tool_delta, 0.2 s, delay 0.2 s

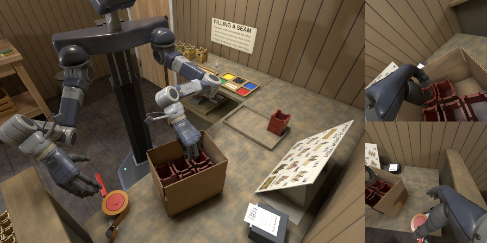R -313 559 376, 36 86 37, 52 14 -84, 96, tips 15 -12 123, 21 106 124, 4 107 125, -13 107 122, -29 105 102. L 1 628 493, 9 99 -10, -58 13 80, 16, tips 15 -31 124, 24 -62 125, 6 -62 125, -10 -40 66, -22 -39 59. Base. Camera 862, -2 67 74, 100 3 0

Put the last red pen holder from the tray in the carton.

R500500500500500500500t500500500i500500500m500501500r500500500l500500500 L430502462503500498501t500500500i501500500m500500500r500500500l500500500 B500500500
